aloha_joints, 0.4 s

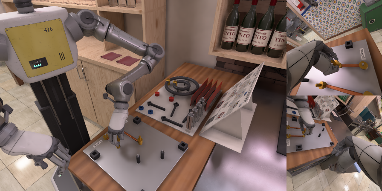R joints 47 65 -50 130 64 -61 22, 565 -176 221, 0 -1 -100, 64 77 0, 38, tips 14 24 134, 25 78 135, 6 78 135, -11 78 131. L joints 40 51 -72 127 31 -54 37, 492 80 63, -1 0 -100, -60 80 1, 17, tips 16 -33 134, 26 -65 135, 7 -66 135, -11 -47 60. Torso joints 863. Base. Camera 990 -165 676, -63 52 -58, 66 75 -5
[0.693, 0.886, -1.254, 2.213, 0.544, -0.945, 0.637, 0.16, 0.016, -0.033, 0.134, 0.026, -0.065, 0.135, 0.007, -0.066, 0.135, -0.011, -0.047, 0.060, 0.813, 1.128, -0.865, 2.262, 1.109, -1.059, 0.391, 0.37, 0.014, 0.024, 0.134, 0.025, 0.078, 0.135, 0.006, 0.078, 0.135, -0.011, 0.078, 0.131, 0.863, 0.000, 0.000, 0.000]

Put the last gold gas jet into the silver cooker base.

[0.674, 0.866, -1.254, 2.202, 0.502, -0.954, 0.652, 0.02, 0.017, -0.044, 0.131, 0.025, -0.061, 0.133, 0.007, -0.059, 0.132, -0.012, -0.046, 0.061, 0.813, 1.129, -0.865, 2.262, 1.110, -1.058, 0.390, 0.37, 0.014, 0.023, 0.134, 0.025, 0.078, 0.136, 0.006, 0.078, 0.135, -0.011, 0.078, 0.131, 0.863, 0.000, 0.000, 0.000]
